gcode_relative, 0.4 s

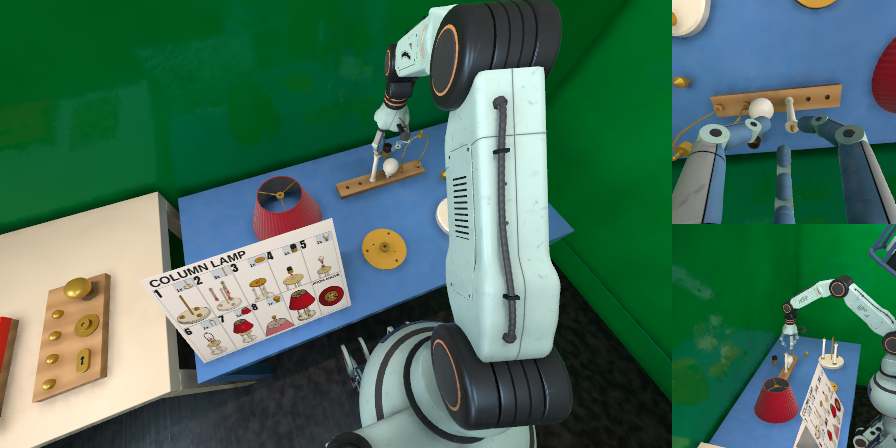R 564 -147 200, -1 0 -100, 54 84 0, 36, tips 0 -26 146, 23 13 146, -23 13 146. Base. Head -18 61. Camera 35 190 793, 46 -15 -87, -31 -95 0

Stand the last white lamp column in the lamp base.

G91 G1 X13.9 Y9.7 Z-11.9 A0.0 B0.0 C0.0 S35.8
